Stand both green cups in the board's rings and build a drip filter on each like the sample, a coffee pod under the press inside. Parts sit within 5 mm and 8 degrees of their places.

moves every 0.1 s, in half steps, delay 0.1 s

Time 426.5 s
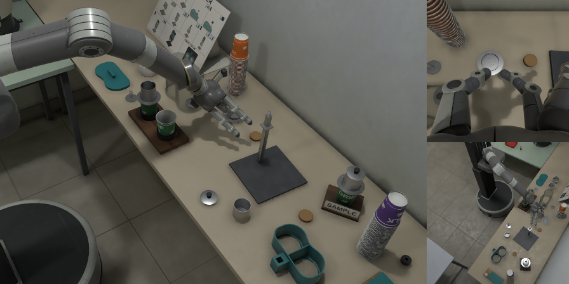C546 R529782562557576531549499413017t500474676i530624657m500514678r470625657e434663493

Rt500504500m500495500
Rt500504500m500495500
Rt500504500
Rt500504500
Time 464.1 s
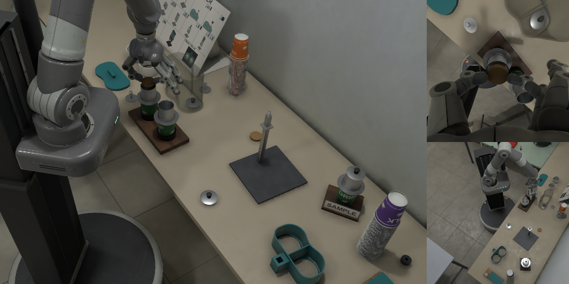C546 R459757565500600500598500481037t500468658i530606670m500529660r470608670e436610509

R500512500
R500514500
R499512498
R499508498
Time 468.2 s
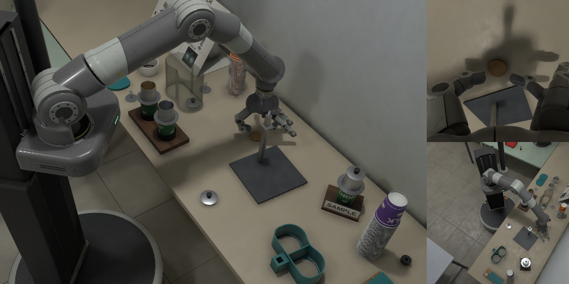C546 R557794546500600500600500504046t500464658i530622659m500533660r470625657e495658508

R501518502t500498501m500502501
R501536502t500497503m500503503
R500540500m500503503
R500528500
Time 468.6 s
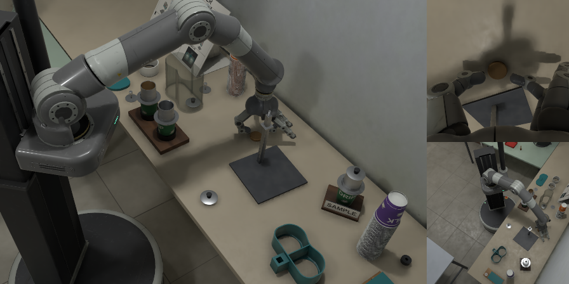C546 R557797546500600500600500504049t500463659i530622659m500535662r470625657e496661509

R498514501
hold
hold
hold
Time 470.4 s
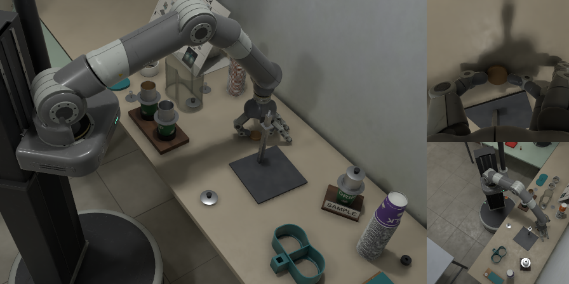C546 R556799546500600500600500504037t500468658i530616664m500528660r470617664e495660509

R437426499501512502500i500495504r500493505
R429426497498514501500i500497502r500494503
R424428496498514501500i500501499r500496502
R422430497499514503500
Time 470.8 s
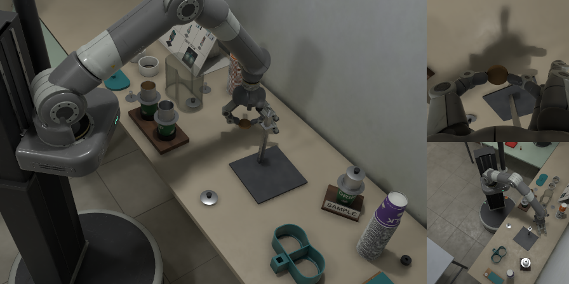C546 R545785546501600501600499497037t500468658i530613667m500528660r470609669e485643508

R419434496499516503500
R416440495499516503500
R412444495499516503500
R409446495499518503500
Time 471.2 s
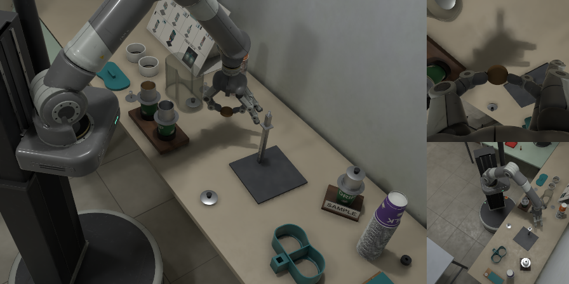C546 R525769545501600501599499484037t500468658i530610669m500528660r470605671e471626505

R407452496499518503500
R405458495499518503500
R403466492499520503500
R400472491498520501500
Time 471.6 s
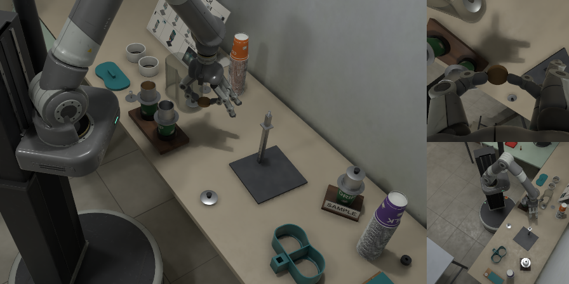C546 R505758544501600501596500471037t500468658i530610669m500528660r470605671e455614502

R402484490498518501500
R411498489499516503500
R428510491499512503500
R447516492499508503500
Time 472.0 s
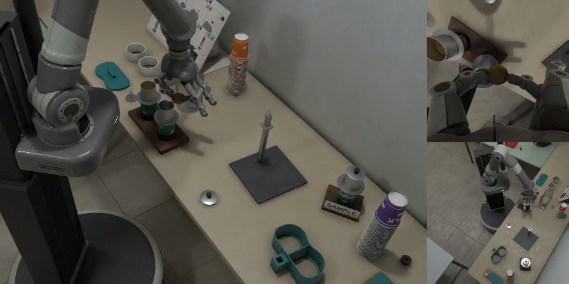C546 R484755541501600501591500457037t500468658i530610669m500528660r470605671e441608497

R467512496
R487506498501502502500
hold
R499500498
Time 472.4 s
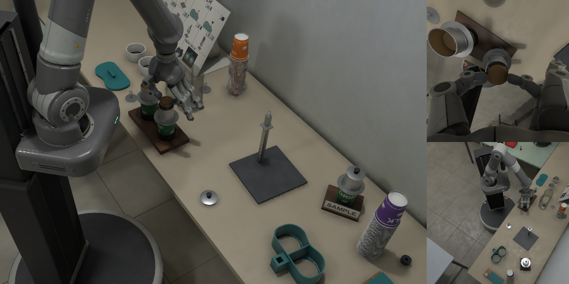C546 R476757540500600501589500454037t500468658i530610669m500528660r470605671e438607497

hold
hold
R498504501
R497508502
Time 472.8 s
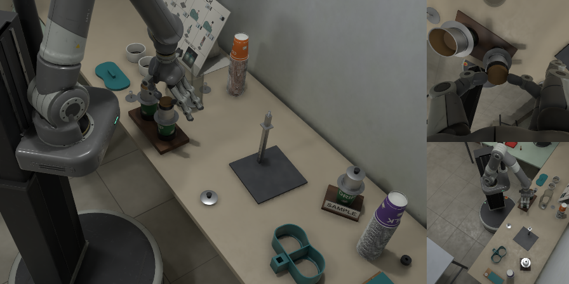C546 R476757540500600501589501454037t500468658i530610669m500528660r470605671e439607497

R497508502
R498508501
R500510500
R500512500
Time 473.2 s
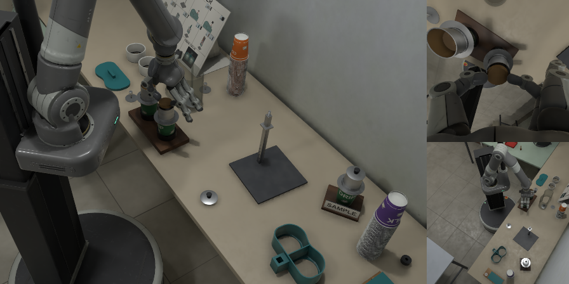C546 R476759540500600501589501454037t500468658i530610669m500528660r470605671e440608499

R499510498
hold
R500500500
hold
hold
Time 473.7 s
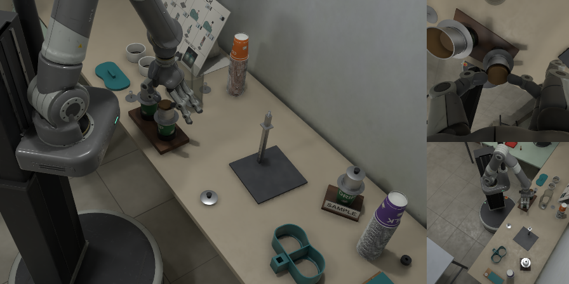C546 R476761540500600501589501454037t500468658i530610669m500528660r470605671e441608500

hold
Rt500502499i500502499m500498500
Rt500501500i500501500m500499500
Rt500498500m500502500
Rt500496500m500503500
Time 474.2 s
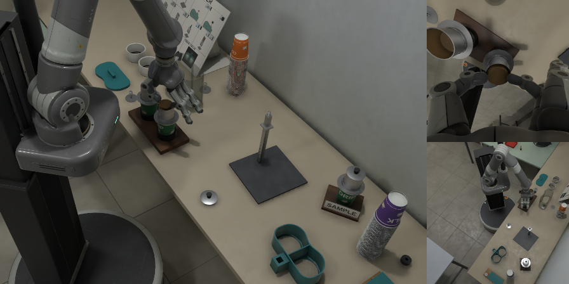C546 R476761540500600501589501454037t500468658i530611668m500528660r470605671e441608500

Rt500495500m500505500r500501499
Rt500497500i500508494r500510494
Ri500507495r500512492
Ri500506495r500512492
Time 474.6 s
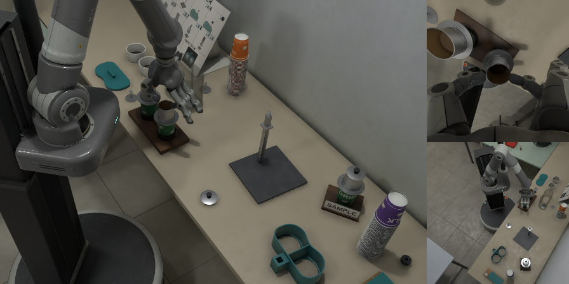C546 R476761540500600501589501454045t500464658i530613667m500533660r470611667e441608500

R507492508i500506495r500510492
R517476522500502500500i500508493r500507494
R529468543498506501500i500507494r500505496
R539472563498508501500
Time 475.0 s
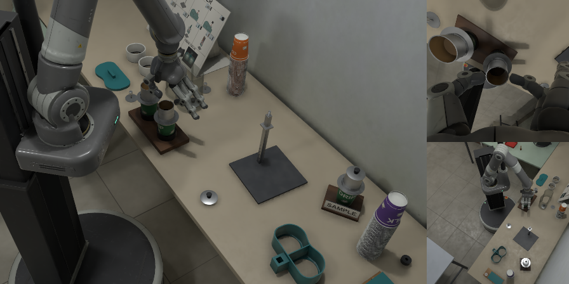C546 R478757544500600501588501453046t500464658i530621660m500533660r470623658e440608500

R538480570497510502500i500502498
R534488563498510501500
R522492543500506500500
R510496517
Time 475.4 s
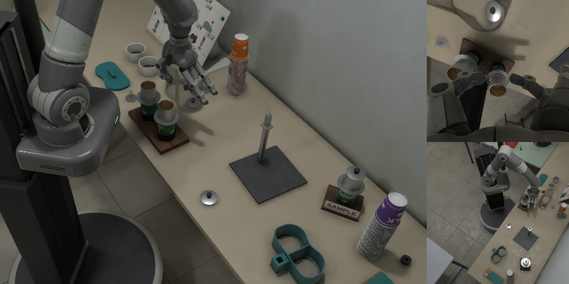C546 R486753558498600499584501446046t500464658i530624657m500533660r470625657e444611506

hold
hold
hold
Rt500494507m500507506
Rt500476518m500524516
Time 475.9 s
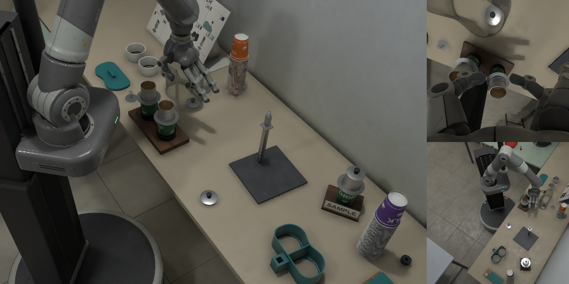C546 R486753559499600499584501446046t500464658i530624657m500533660r470625657e444612507

Rt500458519m500544518
Rt500453511m500547510
Rt500467502
Rt500482497m500514498
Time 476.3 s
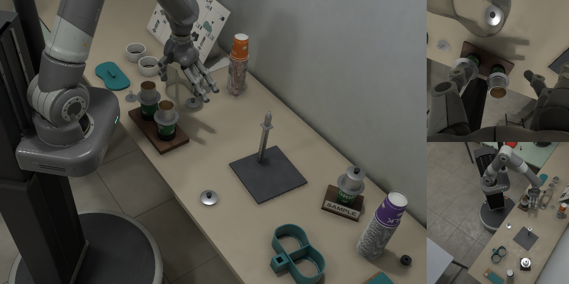C546 R486753559499600499584501446128t500426679i530624657m500577680r470625657e444612507

hold
Rt500497499m500501500
R500498504t500502499m500496500
R507490524498504501500t500511500m500488500
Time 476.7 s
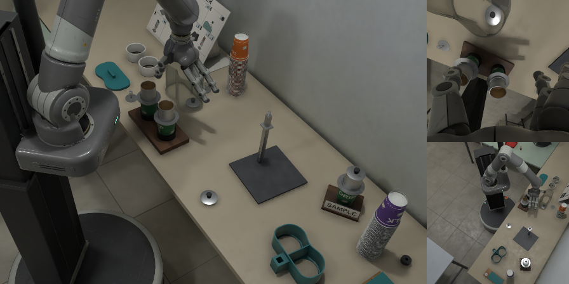C546 R486753559499600499584501446153t500409676i530624657m500591678r470625657e444612507

R516482548498506501500t500511500m500488500
R531482574498510501500t500510499m500489499
R543484591497516502500t500508499m500489499
R549490597497520502500t500507500m500489500
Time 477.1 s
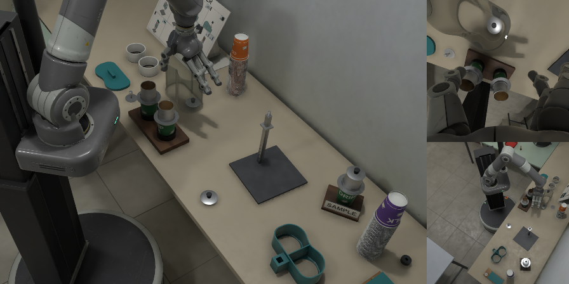C546 R490750569498600498582501442134t500420676i530624657m500577678r470625657e446615512

R552498597497520502500t500506500m500488500
R550506598497522502500t500507500m500487500
R549516597497524502500t500507500m500488500
R544538588497522502500t500508499m500488500
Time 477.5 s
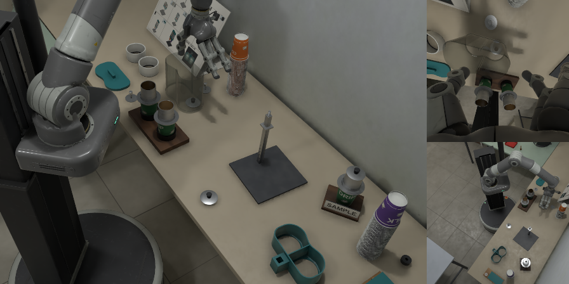C546 R501749590495600495571500430111t500428676i530624657m500562678r470625657e454628527

R538558577498520501500t500509499m500488500
R528580560500516500500t500509500m500488500
R520594542500512500500t500509500m500488500
R511598524502508499500t500510500m500488500
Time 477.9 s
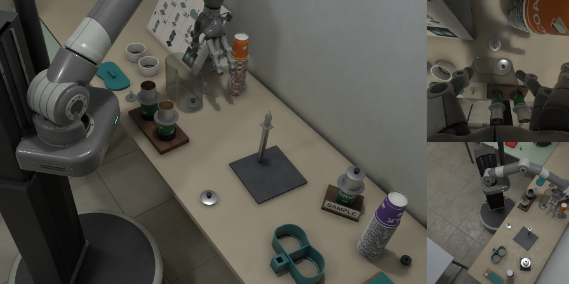C546 R508758606492599493560499420090t500436676i530624657m500549678r470625657e461648541

R507592512t500510500m500488500
R503572505t500510500m500488500
R501550502t500512500m500489500
R500524500502500499500t500512500m500495500
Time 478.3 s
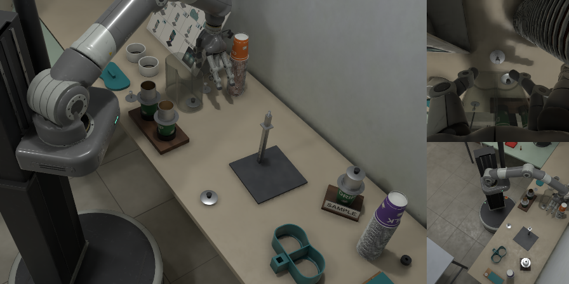C546 R510781611492599492556498418062t500448676i530624657m500533678r470625657e465663547

R499508498t500512500m500496500
Rt500512500
Rt500512500
Rt500501500m500499500
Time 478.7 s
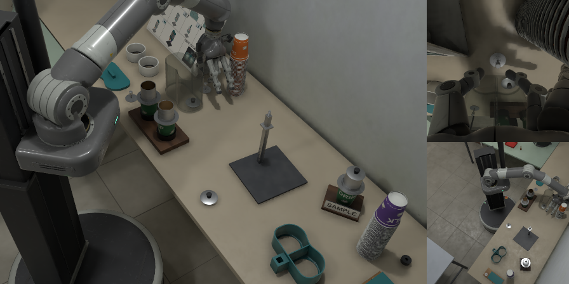C546 R510784611492599493556499417042t500461676i530624657m500526678r470625657e465665548

Rt500502499i500496503m500494498r500498502
Rt500502500i500501500m500501500r500500499
Rt500505500m500501500
Rm500503501r500501499
